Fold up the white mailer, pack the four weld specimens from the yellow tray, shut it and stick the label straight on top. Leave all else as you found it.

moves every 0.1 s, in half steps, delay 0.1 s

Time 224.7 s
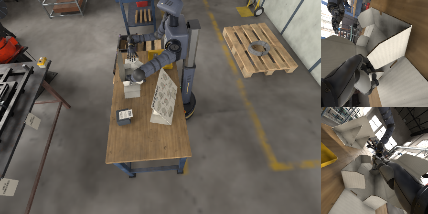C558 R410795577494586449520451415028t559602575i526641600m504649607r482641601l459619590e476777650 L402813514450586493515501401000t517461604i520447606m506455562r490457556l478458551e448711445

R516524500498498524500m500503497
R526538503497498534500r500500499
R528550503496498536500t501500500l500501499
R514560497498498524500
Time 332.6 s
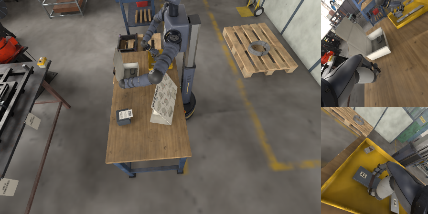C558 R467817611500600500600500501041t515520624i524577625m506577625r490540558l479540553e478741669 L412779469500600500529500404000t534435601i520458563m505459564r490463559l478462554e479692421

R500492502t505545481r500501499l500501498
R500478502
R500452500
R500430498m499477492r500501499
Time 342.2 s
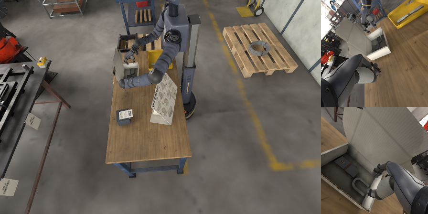C558 R406788567500600499402500479043t515518624i524576625m506576625r491540566l479539560e473760642 L412779469500600500529500404000t534435601i520458563m505459564r490463559l478462554e479692421

R502496562i500499500
R500498522
Ri500499500
R500502498502500500500
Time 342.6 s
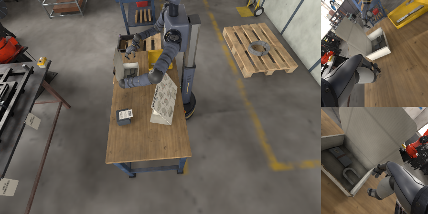C558 R406787578500600499404499472041t515519624i524575625m506575626r491540566l479539560e475757650 L412779469500600500529500404000t534435601i520458563m505459564r490463559l478462554e479692421

hold
R501500508500498500500t500501500m500499500
R501498548500490500500t500505499i500498500m500497499l500500499
R503496591500482500500t500501500i500499500m500498500l500499500
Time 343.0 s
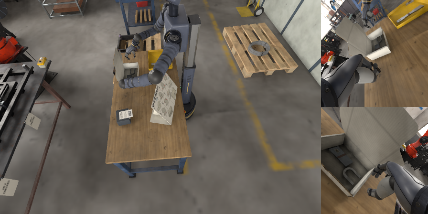C558 R406787579500600500404500471041t515519624i524575625m506575626r491540566l479539560e477754654 L412779469500600500529500404000t534435601i520458563m505459564r490463559l478462554e479692421

R502498605500474500500t500505499i500498500m500497499l500500499
R498500596500466498500t500499500i500500501m500501500l500500501
R494500578498462498500m500501500
R496500560498462500500
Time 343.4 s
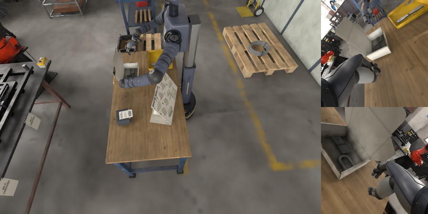C558 R407787601500600500413500450036t515522624i524573626m506573625r491540566l479539559e482739673 L412779469500600500529500404000t534435601i520458563m505459564r490463559l478462554e479692421

R511502549500462500500
R534504546500464500500i500500499
R564504541500470500500
R591502533498474500500
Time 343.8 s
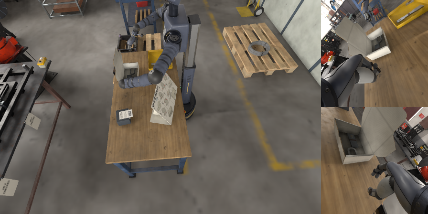C558 R411788612500600500430500428038t515521624i524573625m506574625r491540566l479539560e488725683 L411780469500600500529500404000t534435601i520458563m505459564r490463559l478462554e479692421

R606502525498480500500
R611502519500484500500
R611502517500484498500
R609502519500484498500
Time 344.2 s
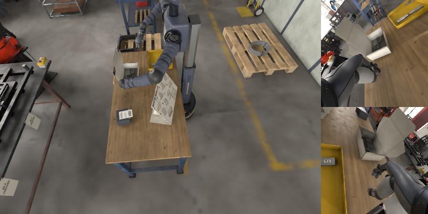C558 R435788617499600500442499419038t515521624i524574625m506574625r491540566l479539560e497703691 L412779469500600500529500404000t534435601i520458563m505459564r490463559l478462554e479692421

R608504521500484498500
R607502519500484500500
R599502516500486500500
R593500513500488498500
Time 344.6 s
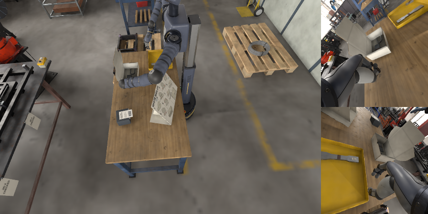C558 R458789621499600500452500412038t515521624i524574625m506574625r491540566l479539560e497683691 L412779469500600500529500404000t534435601i520458563m505459564r490463559l478462554e479692421

R591500515500488498500
R591502515500488498500
R593504515500486498500
R601506518500486498500
